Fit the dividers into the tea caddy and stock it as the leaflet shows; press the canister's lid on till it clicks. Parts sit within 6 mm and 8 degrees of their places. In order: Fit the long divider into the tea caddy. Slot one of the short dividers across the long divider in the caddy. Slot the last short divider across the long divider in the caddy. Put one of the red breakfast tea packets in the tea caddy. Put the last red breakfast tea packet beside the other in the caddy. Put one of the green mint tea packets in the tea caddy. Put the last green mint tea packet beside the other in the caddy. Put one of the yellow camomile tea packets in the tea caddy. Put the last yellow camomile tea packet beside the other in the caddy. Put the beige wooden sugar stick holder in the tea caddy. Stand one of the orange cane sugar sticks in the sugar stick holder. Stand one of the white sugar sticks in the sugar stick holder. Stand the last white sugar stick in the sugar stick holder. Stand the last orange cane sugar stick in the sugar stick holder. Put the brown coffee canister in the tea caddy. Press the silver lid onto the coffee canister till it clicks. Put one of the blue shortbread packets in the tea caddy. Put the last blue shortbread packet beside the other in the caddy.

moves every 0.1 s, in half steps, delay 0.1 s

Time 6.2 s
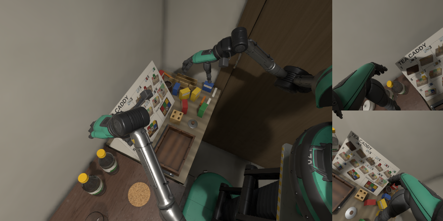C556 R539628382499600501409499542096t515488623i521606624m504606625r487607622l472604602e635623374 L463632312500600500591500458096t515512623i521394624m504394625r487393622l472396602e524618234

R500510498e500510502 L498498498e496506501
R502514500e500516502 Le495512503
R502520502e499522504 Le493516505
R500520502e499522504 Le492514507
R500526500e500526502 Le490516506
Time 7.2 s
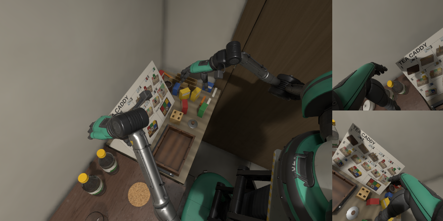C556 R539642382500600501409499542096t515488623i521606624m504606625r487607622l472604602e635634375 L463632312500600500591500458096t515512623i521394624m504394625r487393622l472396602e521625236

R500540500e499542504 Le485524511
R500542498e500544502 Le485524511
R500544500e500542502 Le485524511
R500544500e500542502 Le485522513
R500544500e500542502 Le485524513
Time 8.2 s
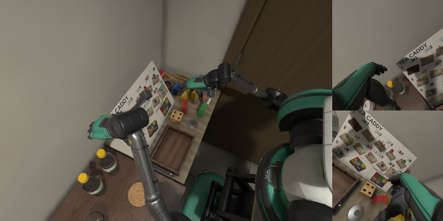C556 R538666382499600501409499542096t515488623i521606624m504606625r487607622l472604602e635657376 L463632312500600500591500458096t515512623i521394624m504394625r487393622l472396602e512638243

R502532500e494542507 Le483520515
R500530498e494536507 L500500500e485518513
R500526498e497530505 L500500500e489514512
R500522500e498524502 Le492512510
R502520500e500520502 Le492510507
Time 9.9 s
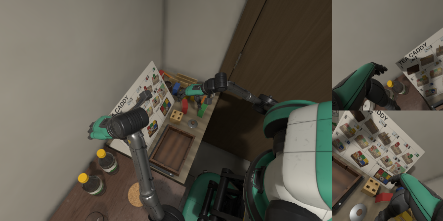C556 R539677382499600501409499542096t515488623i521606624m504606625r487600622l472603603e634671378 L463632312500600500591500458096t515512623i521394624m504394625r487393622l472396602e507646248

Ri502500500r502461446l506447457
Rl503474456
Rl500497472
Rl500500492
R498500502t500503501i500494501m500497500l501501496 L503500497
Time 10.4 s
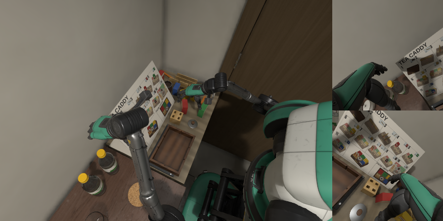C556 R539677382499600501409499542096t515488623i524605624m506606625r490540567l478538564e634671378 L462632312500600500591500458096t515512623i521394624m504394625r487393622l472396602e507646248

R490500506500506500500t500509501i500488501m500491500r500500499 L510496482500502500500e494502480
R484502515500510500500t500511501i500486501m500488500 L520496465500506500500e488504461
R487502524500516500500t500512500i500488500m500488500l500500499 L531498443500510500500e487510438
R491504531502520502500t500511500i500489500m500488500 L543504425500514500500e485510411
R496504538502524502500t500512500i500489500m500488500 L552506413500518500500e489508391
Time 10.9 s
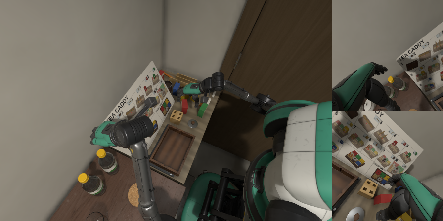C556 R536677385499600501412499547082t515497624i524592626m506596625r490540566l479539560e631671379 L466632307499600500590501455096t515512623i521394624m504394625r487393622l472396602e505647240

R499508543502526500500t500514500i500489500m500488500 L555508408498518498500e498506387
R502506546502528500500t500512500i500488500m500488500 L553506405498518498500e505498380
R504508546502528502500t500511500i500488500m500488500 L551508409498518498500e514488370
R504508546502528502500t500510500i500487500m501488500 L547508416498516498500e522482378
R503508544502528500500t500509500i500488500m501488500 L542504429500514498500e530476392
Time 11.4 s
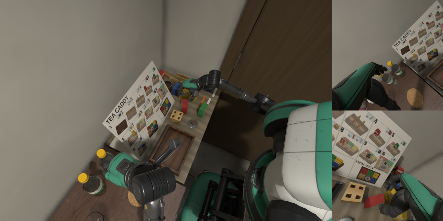C556 R536679396498600502425498566046t515516624i524575626m506578625r490540566l478539560e630672379 L479633283499600500581501442096t515512623i521394624m504394625r487393622l472396602e505647208

R503510544502530500500t500510500i500494500m500488500 L529504449e529476414
R504508546502530500500t500510500i500495500m500494500 L517502467500504498500e523476442
R504508546502528500500t500501500m500499500 L507500485e513486470
R503508544502528500500t500506498i499494498m500496498r500500499l500500499
R503510544502528500500t500502500i500499500m500498500r501500500l501500500 L500500500
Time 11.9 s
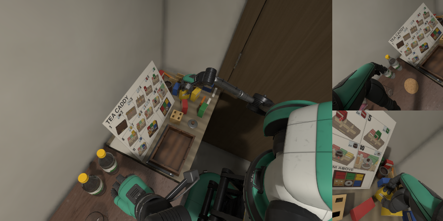C556 R537681409498600503448496585017t515530625i524561626m506562626r490540566l478539560e627672379 L488634268499600500576501435096t515512623i521394624m504394625r487393622l472396602e511642188

R503510544502528500500t500506499i500498499m500497499
R503508542502528500500t501512496i499495498m500495498r500500498l501501498
R501508541504528501500t500500501i500502500m500500501r500500501l500501500
R501508541504528501500m500501501l500500501
R501508541502528500500l500499501
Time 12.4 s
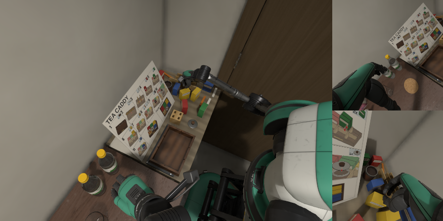C556 R537684421498600505472494596002t516539622i523556624m506557624r490540565l479540558e622672379 L488635268499600500576501435096t515512623i521394624m504394625r487393622l472396602e511642188

R502508539502528500500
R502508539502530500500m500501500
R502510537502530500500
R502510537502528500500
R501508535502528498500
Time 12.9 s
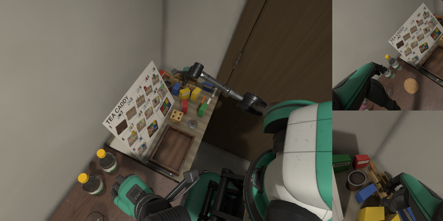C556 R538686431499600507497493600013t515533625i524560625m506560625r490540566l479539560e614671380 L488635268499600500576501435096t515512623i521394624m504394625r487393622l472396602e511642188

R499508533502528498500
R500508529502528500500
R501510525502528500500
R501510516502526498500
R500510508502526498500
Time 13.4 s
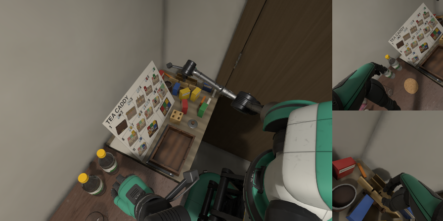C556 R538688440501600508523492597013t515533625i524561625m507561625r490540566l479539559e606670380 L488635268499600500576501435096t515512623i521394624m504394625r487393622l472396602e511642188

R500510502502522500500
R500508500502516500500
R500512498502510500500
R500514500
R500510500
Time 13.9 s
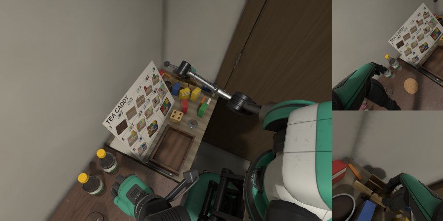C556 R538692442503600509542490590013t515533625i524561625m507561625r490540566l479539559e600669378 L488635268499600500576501435096t515512623i521394624m504394625r487393622l472396602e511642188

hold
hold
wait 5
L498498498
hold
hold
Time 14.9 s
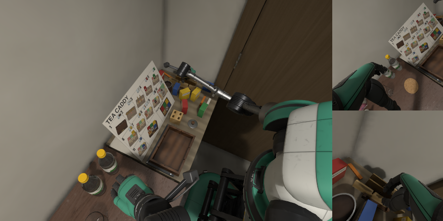C556 R538693442503600509543490590013t515533625i524561625m507561625r490540566l479539559e600670378 L487634268499600500576501435096t515512623i521394624m504394625r487393622l472396602e511642188

R500502500 L502500500
R500512500
R500524498498502498500
R502528498 L500500500
R500524500500500500500
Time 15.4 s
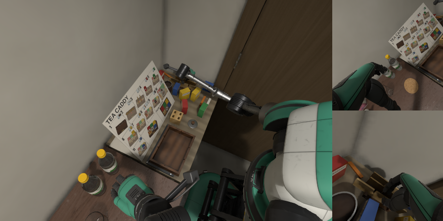C556 R538696442504600509543491590013t515533625i524561625m507561625r490540566l479539559e600670377 L488634268499600500576501435096t515512623i521394624m504394625r487393622l472396602e511642188

R500512500
hold
hold
R500502500t500505499i500498500m500498500
Rt500507499i500496500m500496500
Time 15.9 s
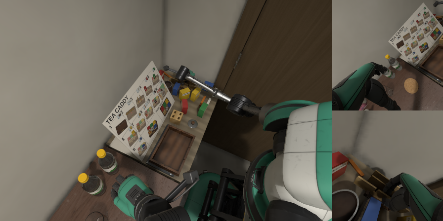C556 R538699442504600509543490590013t515533625i524561625m506560625r490540566l479539559e600671377 L487634268499600500576501435096t515512623i521394624m504394625r487393622l472396602e511642188

Ri500495500m500496500
Rt500504500i500495500m500496500
Ri500495500m500495500
Rt500499500i500500499
Rt500504498i499498499m500500499r500500499
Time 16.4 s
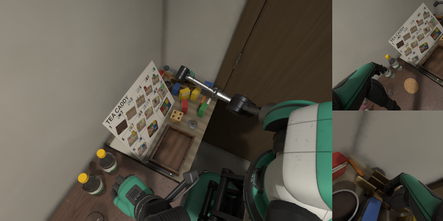C556 R538699442504600509543490590003t515538625i524555626m507555626r490540566l479539559e600671377 L487635268500600500576501435096t515512623i521394624m504394625r487393622l472396602e511642188

Rt500506498r500500497l500501498
R500496500i500497500m500500499
R500478500r500500497l501500497e502490509
R500456500500498500500t501504499m499497499r500500497l500500498
R503432497500490500500
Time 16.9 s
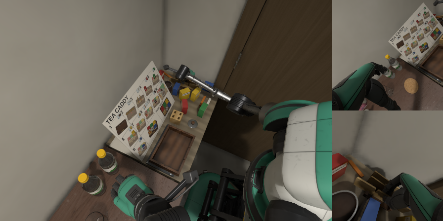C556 R538696442504600509543490590002t515539624i524555626m507556625r491540563l479539557e600671377 L487634268500600500576501435096t515512623i521394624m504394625r487393622l472396602e511642188

R506416493500480500500
R503408478498472500500
R500412461498468500500m500499500r499501499l500501499
R498434436498464500500
R496458415498462500500e528508502
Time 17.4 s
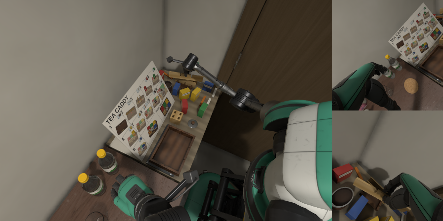C556 R538674435502600509522491597002t515538624i524555626m506556625r490541561l478540555e604667382 L487634268500600500576501435096t515512623i521394624m504394625r487393622l472396602e511642188

R492474404500464500500e540494513
R491486398500464500500e550466531
R490496394498464498500e546460533
R491502392497466497500e526470520
R486502393496466499500e510484510
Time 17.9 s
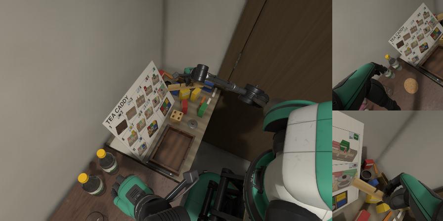C556 R536669408500599510487490599002t515538624i524555626m506556626r490541561l478540555e615662386 L488634268500600500576501435096t515512623i521394624m504394625r487393622l472396602e511642188

R482504394496466499500e497492505
R478506393496466499500e485500501
R476506394496464499500e477504495
R474508394496464499500e468510489
R471510396498466500500e460516485
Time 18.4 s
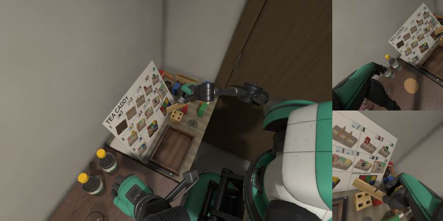C556 R531671379498600508456492590002t515538624i524555626m506556626r490541561l478540555e613661387 L487634268500600500576501435096t515512623i521394624m504394625r487393622l472396602e511642188

R467512397498466500500
R467514399498464500500
R467516399498464500500
R468518401498464502500
R474524404498462500500
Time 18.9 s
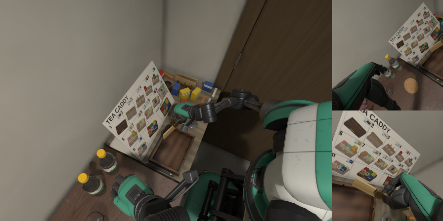C556 R523674354497600507432493573002t515538624i524555626m506556626r490541561l478540555e601666381 L487635268500600500576501435096t515512623i521394624m504394625r487393622l472396602e511642188

R480532412498462500500
R490540432498466500500e498512491
R498546453498472500500e516508501
R502540474500482502500
R503528486500490502500
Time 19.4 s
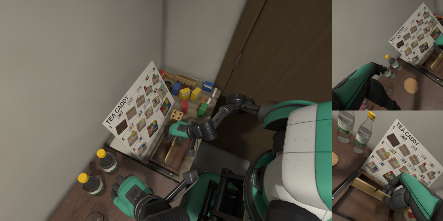C556 R518685333496600505411494546002t515538624i524555626m506556626r490541561l478540555e597670377 L487634268500600500576501435096t515512623i521394624m504394625r487393622l472396602e511642188

R503516495
hold
hold
hold
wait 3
R500502502501506504500
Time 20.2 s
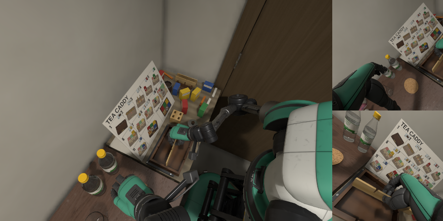C556 R519687332495600505410493544002t515538624i524555626m506556626r490541561l478540555e599671377 L487635268500600500576501435096t515512623i521394624m504394625r487393622l472396602e511642188

R502506502502514509500
R502508500
R502508500
hold
R500502500500500502500
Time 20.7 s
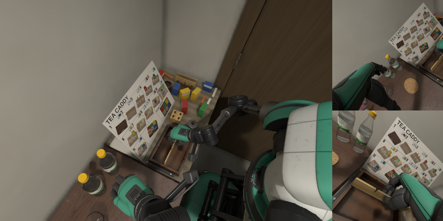C556 R519689332491599506413489549002t515538624i524555626m506556626r490541561l478540555e600672376 L487635268500600500576501435096t515512623i521394624m504394625r487393622l472396602e511642188

hold
hold
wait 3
R500500500
R500502500
R500504500
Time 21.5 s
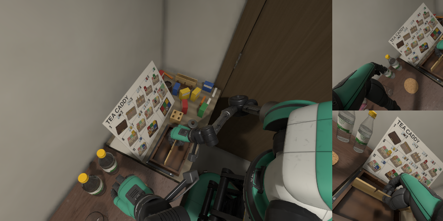C556 R519689332490599506414489549002t515538624i524555626m506556626r490541561l478540555e601672376 L487635268500600500576501435096t515512623i521394624m504394625r487393622l472396602e511642188

R500504500
R502504500
R502502498
R500502498
R500502498
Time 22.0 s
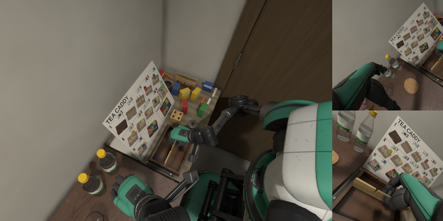C556 R519691332490599506414489549002t515538624i524555626m506556626r490541561l478540555e601672376 L487635268500600500576501435096t515512623i521394624m504394625r487393622l472396602e511642188

R500504498
R500504500
R500504500
hold
hold
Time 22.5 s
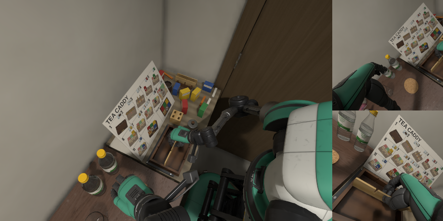C556 R519692332490599506414489549002t515538624i524555626m506556626r490541561l478540555e602673376 L487635268500600500576501435096t515512623i521394624m504394625r487393622l472396602e511642188

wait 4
R500498500
hold
hold
hold
Rt501508498i498495498m500496498r500500499l501500499
R502500500498500502500t501510497i498494497m500495497r500501498l501500498
R502504502m500495498r500501497l501501498
R500508502t502510497l500501498
R500510500r500501498l500501498
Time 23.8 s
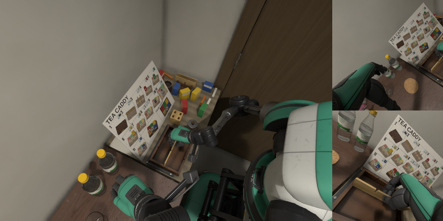C556 R519692332490599505414489549001t515539624i524554625m506555625r490542559l479541553e603673376 L487635268500600500576501435096t515512623i521394624m504394625r487393622l472396602e511642188

R500510500r500501498
R500510500
R500510498
R500512498
R498512498
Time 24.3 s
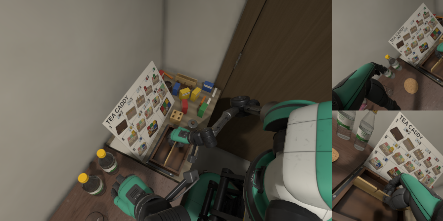C556 R519695332489599505414489549001t514539624i523554625m506555625r490543556l478542551e604673376 L488634268499600500576501435096t515512623i521394624m504394625r487393622l472396602e511642188

R500498500
R500496498
hold
hold
hold
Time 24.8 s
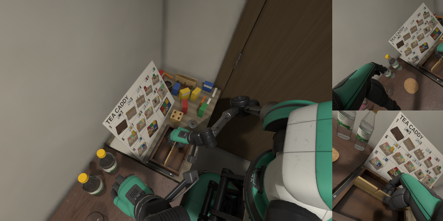C556 R519695332490599505414489549001t514539624i523554625m506555625r490543556l478542551e604673376 L487635268500600500576501435096t515512623i521394624m504394625r487393622l472396602e511642188

hold
R499494496503500497500
R497490493508500493500
R497490493510500494500
R497490495509500496500
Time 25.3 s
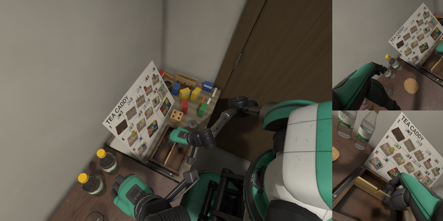C556 R519694332492599508413489549001t514539624i523554625m506555625r490543556l478542551e601673375 L487634268499600500576501435096t515512623i521394624m504394625r487393622l472396602e511642188

R499494496505500497500
hold
hold
R498498500
hold
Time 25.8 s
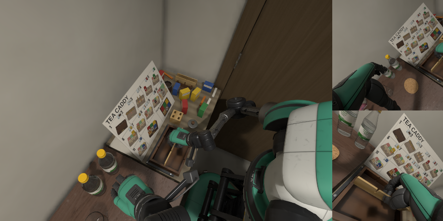C556 R519693331494599511413490549001t514539624i523554625m506555625r490543556l478542551e598673374 L487634268499600500576501435096t515512623i521394624m504394625r487393622l472396602e511642188

hold
hold
R500500500500500498500
R498500500497500495500
R498500500497500495500t504510497l500500499
R498502500
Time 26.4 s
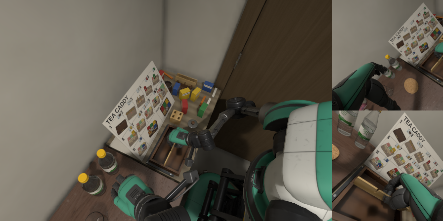C556 R518693331496599510413491549001t514539624i523554625m506555625r490543556l478542551e598673374 L487634268499600500576501435096t515512623i521394624m504394625r487393622l472396602e511642188

R500504500
R500508498
R500510498
R500512498
R500512498
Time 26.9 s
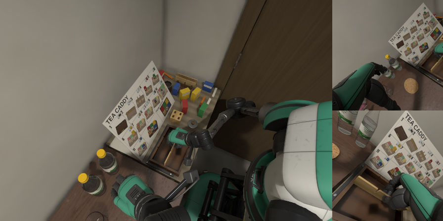C556 R518694331497599510413493549001t515539624i523554625m506555625r490543556l478542551e598674374 L487634268499600500576501435096t515512623i521394624m504394625r487393622l472396602e511642188

R498512500
R500512500
R500496500
hold
hold
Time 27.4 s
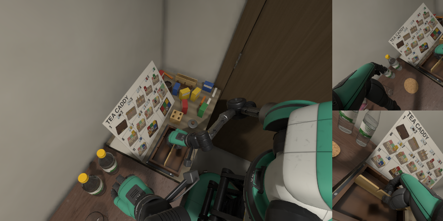C556 R518696331497599510413493549001t516539625i523554625m506555625r490543556l478542551e599674373 L488634268499600500576501435096t515512623i521394624m504394625r487393622l472396602e511642188

hold
hold
Rt501511497i499495499
R500498500500500498500
R500494498505500497500
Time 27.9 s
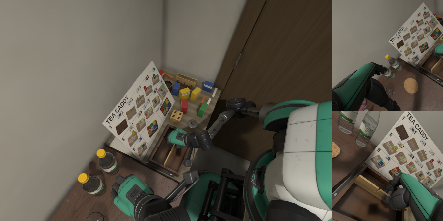C556 R518696331497599510413493549001t516539625i524554625m506555625r490543556l478542551e599674373 L487634268499600500576501435096t515512623i521394624m504394625r487393622l472396602e511642188

R501492496509500498500
R501492496509500498500
R500494498505500497500
R500496500502500498500
hold
